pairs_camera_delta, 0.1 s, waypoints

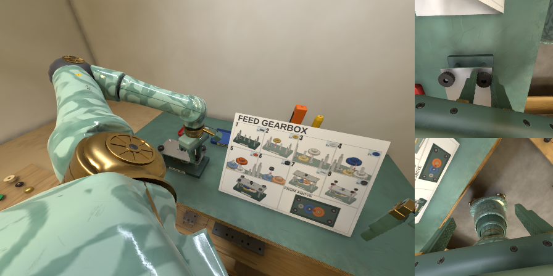R 295 188 204, 0 78 63, 47 55 -69, 110. L -45 75 585, -1 78 63, -60 50 -62, 25. Base. Head 62 39. Camera 524, 0 -78 -63

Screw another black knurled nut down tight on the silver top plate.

R: position x=+0 y=+0 z=+1 | L: position x=+0 y=+3 z=+2 rotation rx=-0.1 ry=+28.9 rz=+22.9 grip=-25 | base forward=+1 left=+0 turn_left=+0.0 | head pan=-0.4 tilt=+0.1
